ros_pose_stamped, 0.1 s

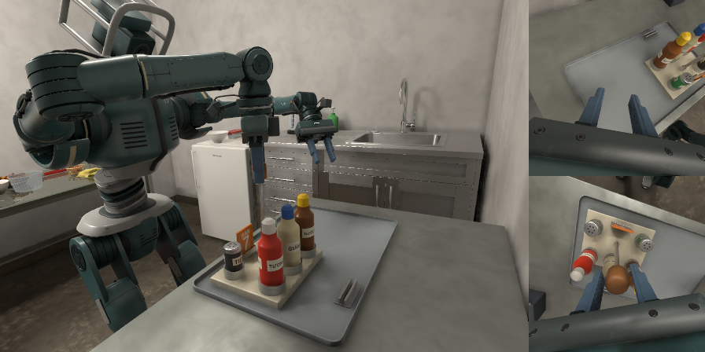R 494 -41 225, 0 1 -100, -49 87 0, 40. L 510 271 191, 49 -46 -74, -68 -73 0, 38. Base. Camera 832 -538 390, -53 80 -27, 84 54 -6
right_pose: {position: {x: 0.4937, y: -0.0407, z: 0.2251}, orientation: {x: -0.255, y: 0.967, z: 0.003, w: 0.002}}
right_gripper: {position: 0.0399}
left_pose: {position: {x: 0.5095, y: 0.2707, z: 0.1909}, orientation: {x: 0.868, y: -0.342, z: 0.335, w: 0.132}}
left_gripper: {position: 0.0379}
base: {forward: 0.0000, left: 0.0000, turn_left: 0.000}

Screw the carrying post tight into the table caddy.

right_gripper: {position: 0.0239}
base: {forward: -0.0001, left: 0.0000, turn_left: 0.000}
